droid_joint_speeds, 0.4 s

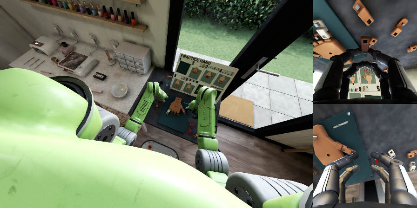R joints -14 -30 78 52 137 124 -102, 441 -108 89, 0 0 -100, -30 -96 0, 27, tips 19 -22 146, 18 21 146, -18 22 147, -18 -22 146. L joints -4 -29 50 81 160 94 40, 500 129 71, 40 -18 -90, 43 90 1, 12, tips 18 13 146, 18 -14 146, -18 -5 145, -18 5 145. Torso joints 729. Base. Camera 89 24 795, 41 17 -90, 38 -93 0

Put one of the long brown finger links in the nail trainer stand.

[0.00, 0.00, 0.00, 0.00, 0.00, 0.00, 0.00, 0.78, 0.000, 0.000, 0.000, 0.000, 0.000, 0.000, 0.000, 0.000, 0.000, 0.000, 0.000, 0.000, 0.12, 0.44, -0.56, 0.26, 0.10, 0.85, -1.89, 1.00, 0.000, 0.000, 0.000, 0.000, 0.000, 0.000, 0.000, 0.000, 0.000, 0.000, 0.000, 0.000, 0.000, 0.000, 0.000, 0.000]
